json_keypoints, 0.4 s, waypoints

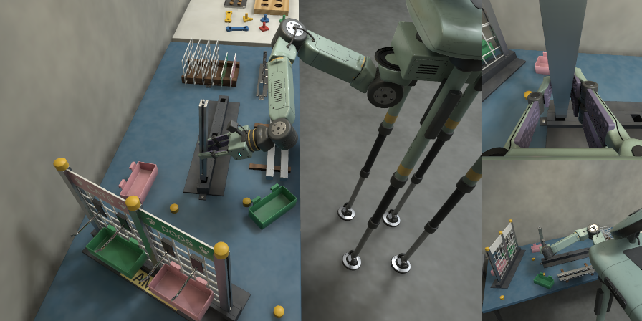R 785 300 196, 91 -4 -41, -1 -100 7, 26. Base. Camera 598 973 931, 8 -66 -75, -99 -12 0
{"arm": {"points": [675.6, 304.2, 245.6, 785.0, 322.7, 194.3, 784.6, 277.3, 197.5]}, "base": [0.0, 0.0, 0.000]}

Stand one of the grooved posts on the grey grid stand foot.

{"arm": {"points": [677.6, 305.2, 234.1, 786.3, 311.8, 182.6, 786.3, 291.8, 184.0]}, "base": [-0.1, 0.1, 0.000]}
